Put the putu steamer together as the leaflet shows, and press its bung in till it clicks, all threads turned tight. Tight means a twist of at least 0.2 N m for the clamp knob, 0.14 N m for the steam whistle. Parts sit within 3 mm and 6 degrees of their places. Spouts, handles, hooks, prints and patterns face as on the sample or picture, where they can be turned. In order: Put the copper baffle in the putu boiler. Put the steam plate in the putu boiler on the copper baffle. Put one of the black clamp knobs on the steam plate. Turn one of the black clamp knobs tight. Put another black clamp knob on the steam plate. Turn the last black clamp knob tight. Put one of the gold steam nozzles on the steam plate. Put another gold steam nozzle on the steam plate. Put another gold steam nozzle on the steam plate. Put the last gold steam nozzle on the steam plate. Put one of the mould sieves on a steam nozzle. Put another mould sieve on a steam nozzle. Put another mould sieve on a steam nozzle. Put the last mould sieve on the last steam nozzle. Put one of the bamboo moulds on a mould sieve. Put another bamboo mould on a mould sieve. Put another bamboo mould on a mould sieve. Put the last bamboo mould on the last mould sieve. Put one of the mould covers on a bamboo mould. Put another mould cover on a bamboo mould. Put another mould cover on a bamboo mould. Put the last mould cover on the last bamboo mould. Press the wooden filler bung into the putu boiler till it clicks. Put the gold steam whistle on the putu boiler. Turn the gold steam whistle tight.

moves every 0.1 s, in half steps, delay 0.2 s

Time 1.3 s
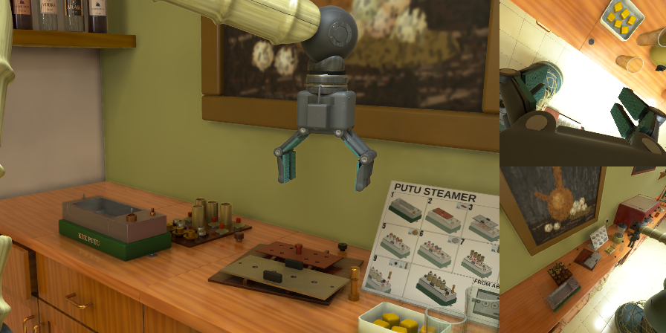C510 R530544460501600500591500458112e419458423

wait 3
Re501490502
Re503484505
R498502499e505480505
Re505480505
Re505476505
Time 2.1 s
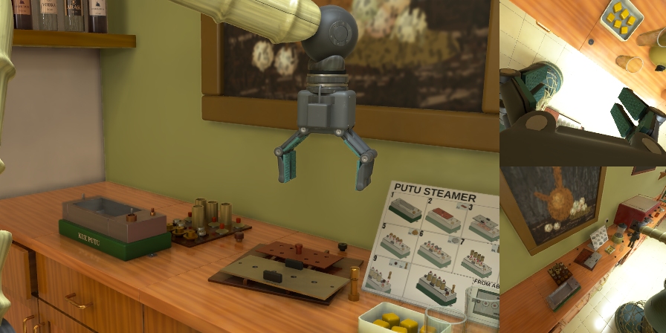C510 R530543460501600500591500458112e419456424

Re507472506
Re508468508
Re508466508
Re510466509
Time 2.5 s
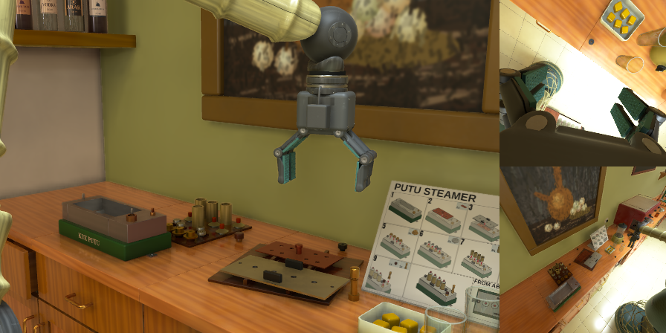C510 R530544460501600500591500458112e420451425

Re510466509
Re512466510
Re512464510
Re512464510
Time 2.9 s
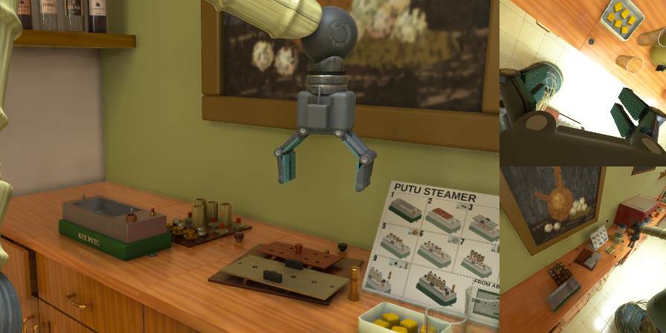C510 R530544460501600500591500458112e423444427

Re512464510
R498500499e514464510
Re514464510
Re514466510
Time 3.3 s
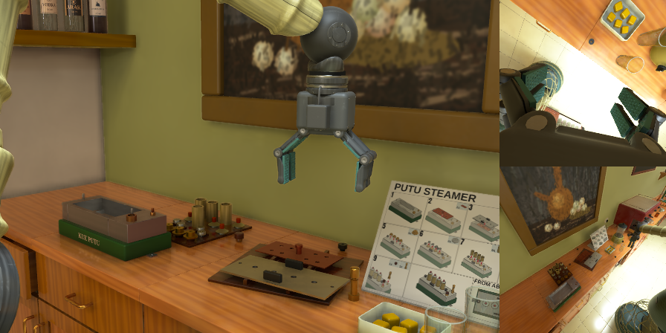C510 R530544460500600500591500458112e425436429

R498498499e514466510
Re516466511
Re518466511
Re516468511
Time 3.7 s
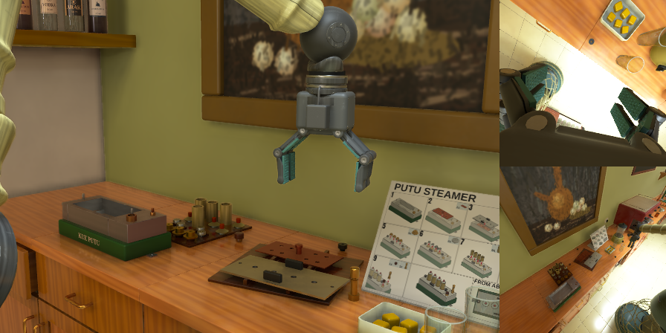C510 R530544460501600500591500458112e429428432

Re512474508
Re509480505
R498498499e507486504
Re505488504
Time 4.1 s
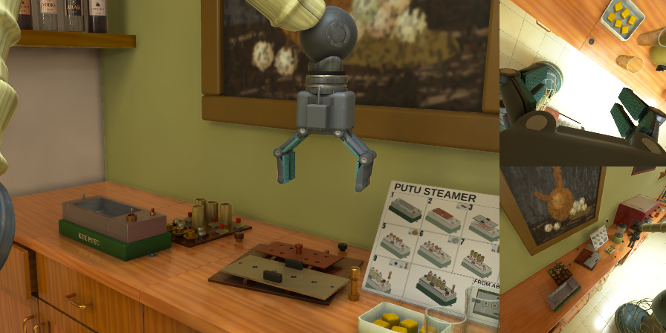C510 R530544460501600500591500458112e432422434

hold
hold
hold
hold
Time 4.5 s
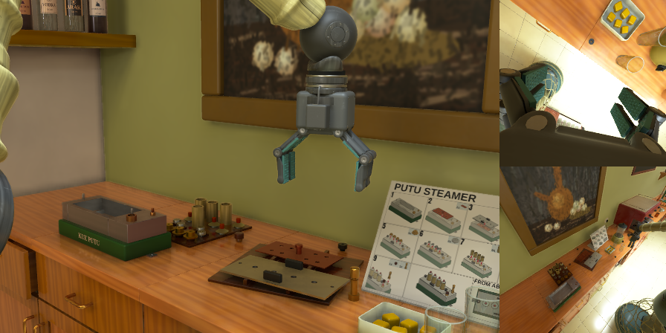C510 R530544460501600500591500458112e433419435

hold
B503500504
B509500511
B516500519
B522501528
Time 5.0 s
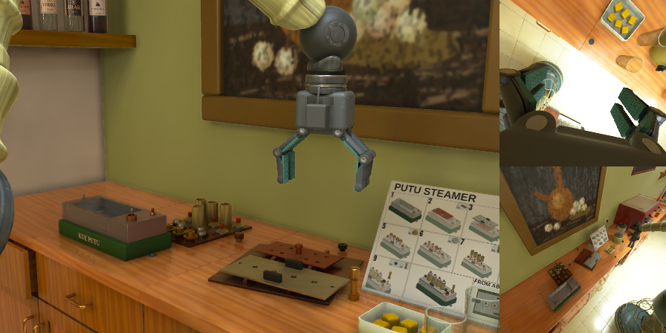C510 R530544461501600501591500458112e433419435

R498500506 B528501536
R496498505 B535501542
B541502549
B546502557
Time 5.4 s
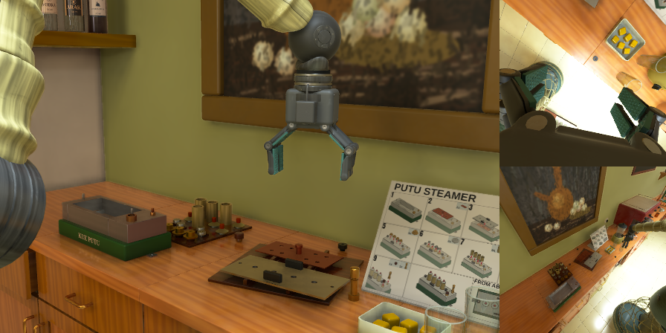C510 R526544483500600501594500466112e432419449

R498502506 B551503562
B555504568
B558504572
R496498501 B562504574
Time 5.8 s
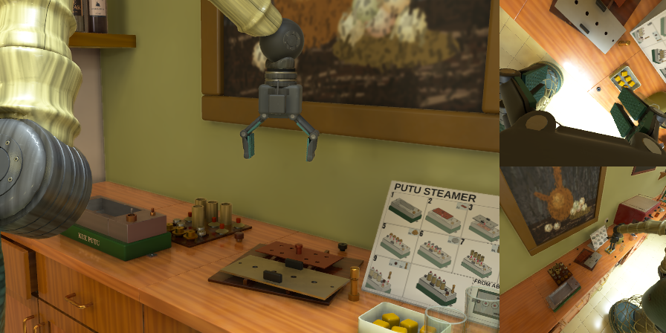C510 R513544527500600501598500482112e426419478

B565505578
R497500503 B565505580
B567505581
B566505580
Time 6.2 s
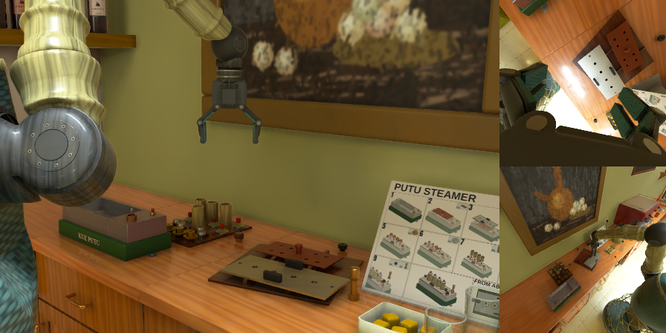C510 R488544575500600501600500502112e409419514

B566505581
B565505579
B563505577
B560505573
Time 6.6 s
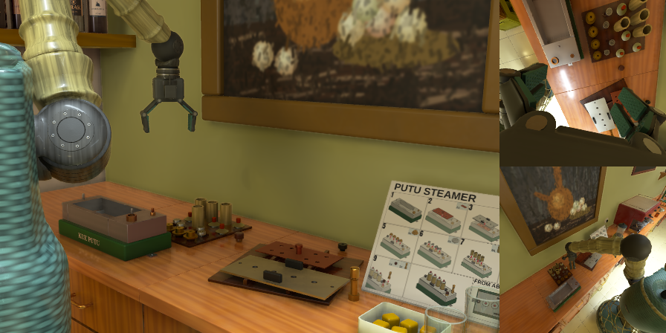C510 R437544633500600500595500530112e383420549

B557504568
B552504562
B548504558
B543503551
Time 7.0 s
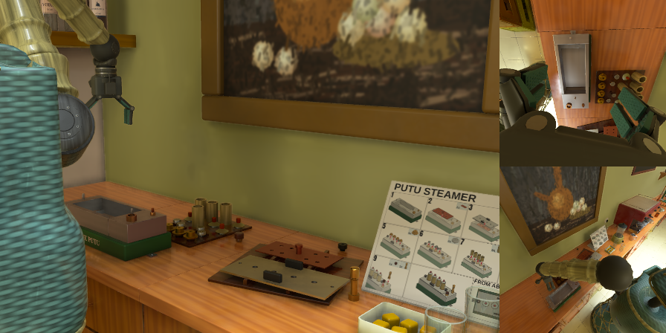C510 R386544668500600500586500551112e352420573

R503498497 B537502543
B531502537
B525502530
B519501520
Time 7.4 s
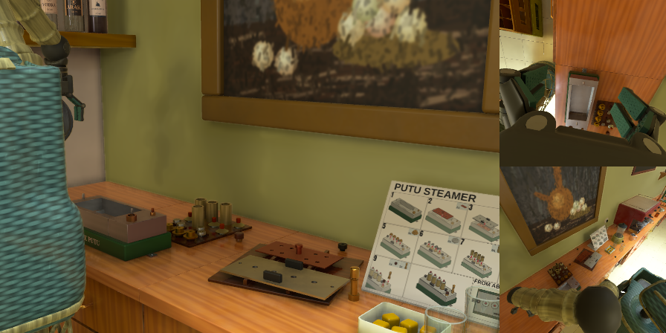C510 R344544685500600500577499564112e327420587

R503498497 B512501512
R507498498
B500501499
B500501494
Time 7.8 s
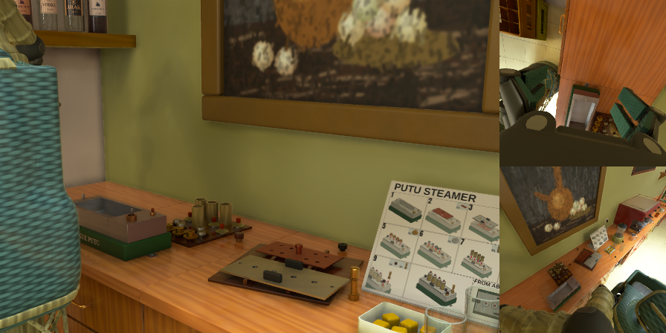C510 R325544691500600501572499570112e315419591

B500501487
B500501479
R502500501 B500501472
B499501464
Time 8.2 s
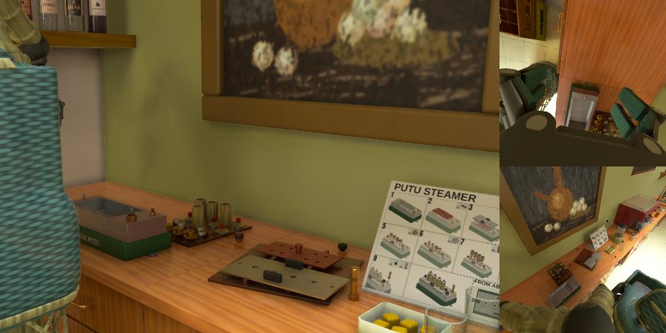C510 R330543691500600501574499568112e317419592

B499501457
R502500499 B500501453
B501501447
B501501441
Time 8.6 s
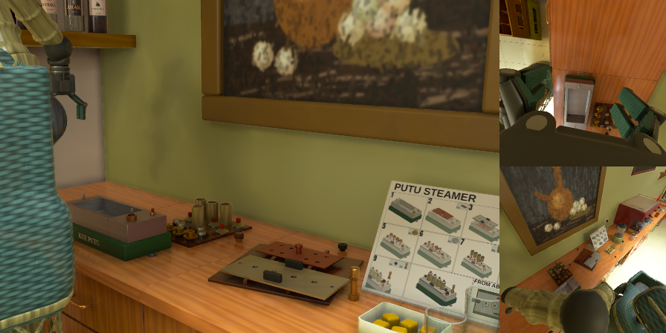C510 R351543691500600501580500560112e326419594

B500501436
R503498497 B500501432
B501501428
B501501424
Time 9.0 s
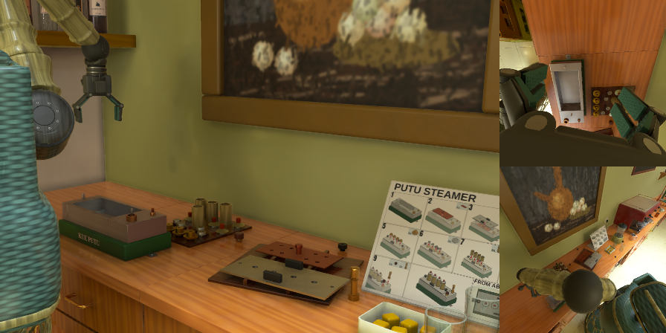C510 R383544687500600501590500545112e342419596

B501501421
B501501420
R501498498 B501501418
B501501416
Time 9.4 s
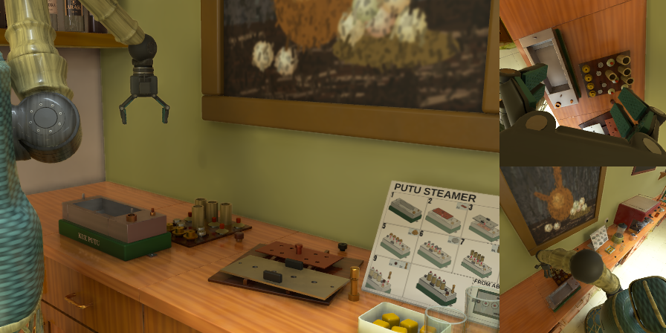C510 R422544673500600501597500523112e362419594

B501501417
B501501417
B501502417
B501502417
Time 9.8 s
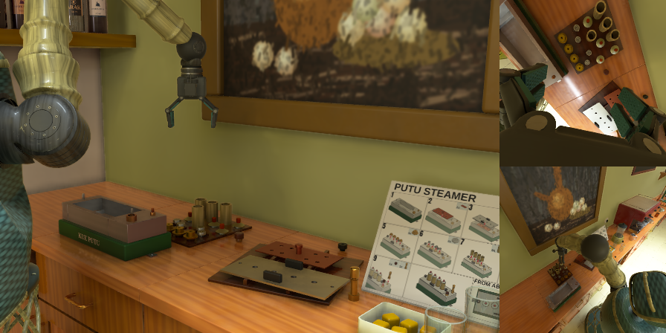C510 R462544648500600501600500498112e383419586

B501502420
B501502423
B502502426
B502502429
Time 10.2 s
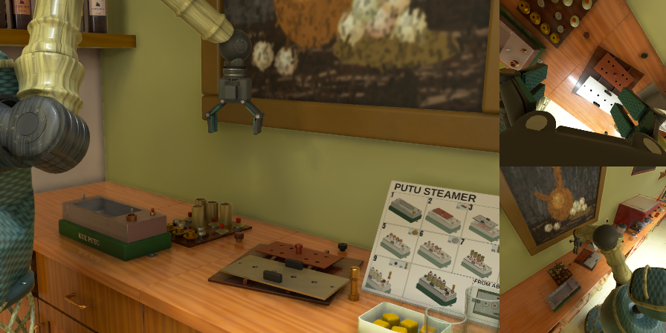C510 R493544614500600501596500473112e402419573

B502502431
B502502437
B502502442
B502502447
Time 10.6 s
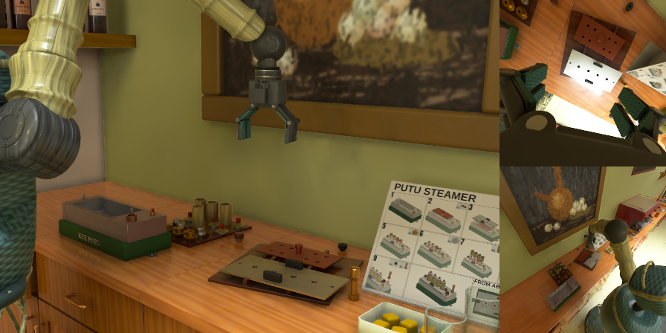C510 R513544579500600500588500453112e415419559

R497500503 B502502453
B501502459
R499500502 B501502465
B501503472
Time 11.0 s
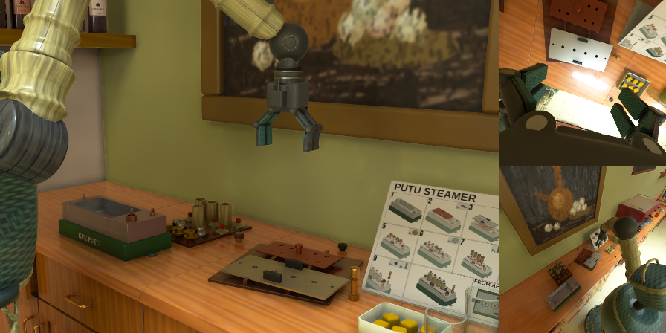C510 R522544550501600500579500439112e422419547

R499498504 B501503478
B501503485
R499500504 B501503492
hold
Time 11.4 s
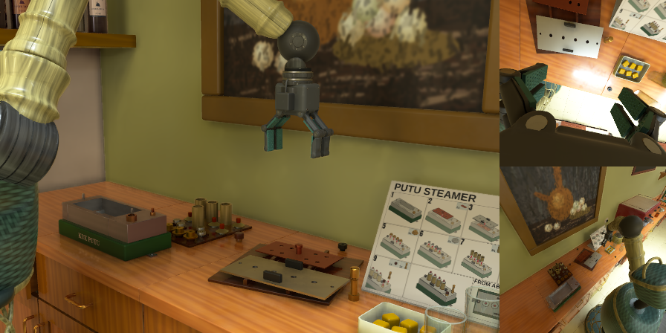C510 R525544534501600500573500432112e425419540

hold
hold
B500500500
R499504502499498502500
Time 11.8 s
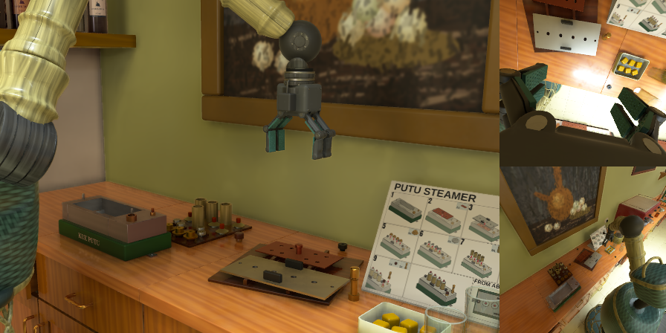C510 R526544532501600500572500431112e426419539

R499512504497494503500e513500491
R498520506496490505500e521498483
R499526510496486507500e531500479
R498534514496482507500e539500478
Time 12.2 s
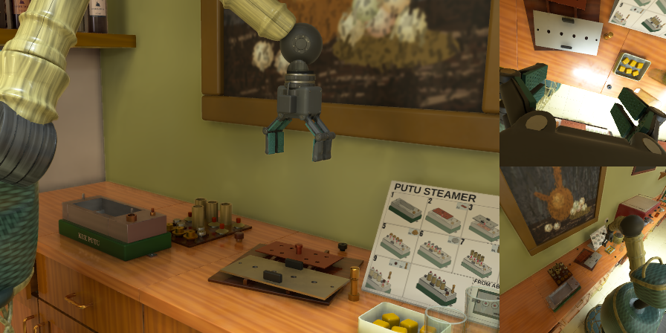C510 R525546533499600499574500433112e427419538

R500538516493480509500e545502471
R500542521493476509500e553504465
R503544526495472509500e557506460
R504544530498470508500e562508457
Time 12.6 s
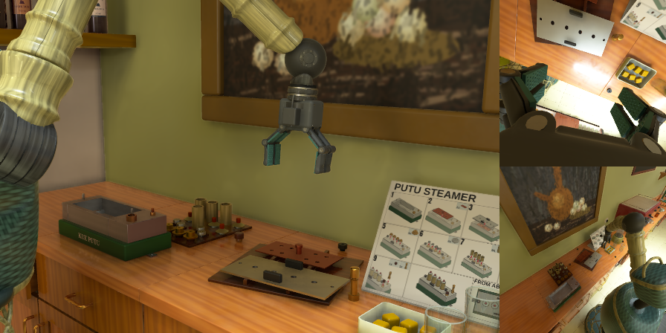C510 R525553536493600494583502444112e436420533

R505542535498468506500e563510453
R505540541501466504500e564512449
R508534546503466503500e564514447
R510530546504468501500e563518447
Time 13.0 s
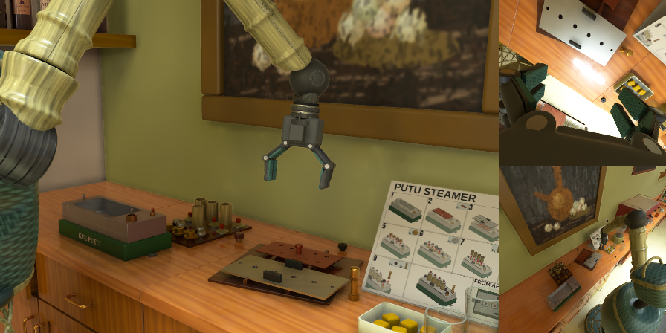C510 R526563543490599489594506465112e449422525

R511526549507468498500e559520446
R513520551509470496500e556520447
R515512552509472496500e553520450
R513508549510476494500e548522453
